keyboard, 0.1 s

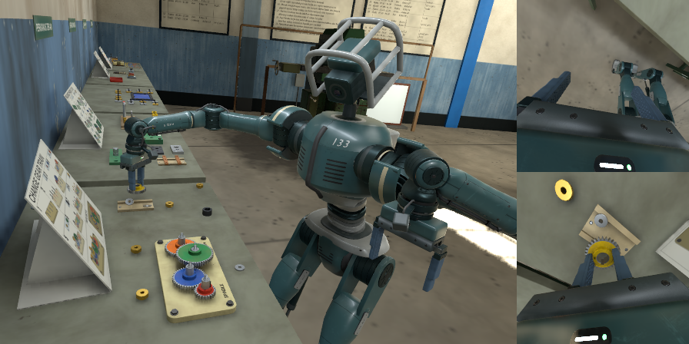R -380 531 1208, 0 100 0, -34 0 -94, 33. L 321 399 620, 1 100 1, -62 0 79, 110. Base. Camera 607, 3 34 94, 100 -10 0

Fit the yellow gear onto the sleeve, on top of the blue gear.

R> d12 r4 s19 e2 x12
